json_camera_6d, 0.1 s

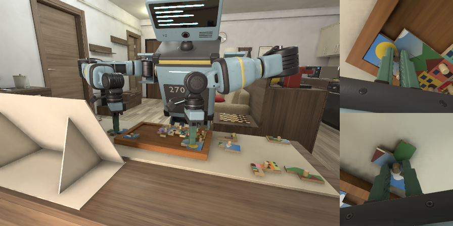R -243 67 734, -3 96 27, -45 -25 86, 21. L 81 99 591, -1 96 27, -7 -27 96, 11. Base. Camera 296, 2 -96 -26
{"right": {"position": [-0.243, 0.067, 0.734], "rotation": [-0.893, 0.096, -0.439, -0.449, -0.254, 0.857], "gripper": 0.021}, "left": {"position": [0.081, 0.099, 0.591], "rotation": [-0.998, 0.007, -0.066, -0.065, -0.266, 0.962], "gripper": 0.011}, "base": [0.000, 0.000, 0.000]}

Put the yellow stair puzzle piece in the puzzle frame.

{"right": {"position": [-0.244, 0.067, 0.734], "rotation": [-0.893, 0.096, -0.439, -0.449, -0.254, 0.857], "gripper": 0.000}, "left": {"position": [0.081, 0.100, 0.591], "rotation": [-0.998, 0.007, -0.066, -0.066, -0.266, 0.962], "gripper": 0.021}, "base": [0.000, 0.000, 0.000]}
